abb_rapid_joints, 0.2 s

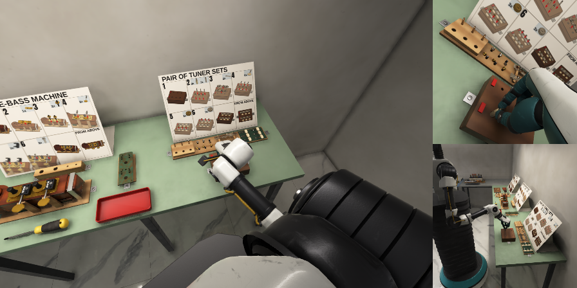R joints -11 17 112 -2 -68 31, 384 -340 75, 0 0 -100, 92 -39 0, 0, tips 15 39 124, 16 55 126, 6 44 67, -10 41 59, -22 40 53. Torso joints 451. Base. Head -38 52. Camera 49 -51 747, 49 -38 -78, -62 -79 0
MoveAbsJ [-11.5,16.7,112.5,-2.1,-67.7,31.3], vmax, fine, tool0;
g_MoveTo 0.0;
Set_thumb [15.0,38.5,124.3];
Set_index [16.2,55.2,125.9];
Set_middle [6.5,43.7,67.0];
Set_ring [-9.8,41.4,59.0];
Set_little [-21.6,40.3,53.4];
Set_torso [450.7];
Set_base [0.0,0.0,0.0];
Set_head [-38.2,51.5];

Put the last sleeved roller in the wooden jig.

MoveAbsJ [-11.6,16.6,112.4,-2.3,-67.4,31.3], vmax, fine, tool0;
Set_thumb [15.2,45.3,122.7];
Set_index [17.3,48.5,123.9];
Set_middle [6.5,43.7,66.8];
Set_ring [-9.8,41.5,58.8];
Set_little [-21.4,40.3,53.4];
Set_base [0.0,-0.1,0.0];
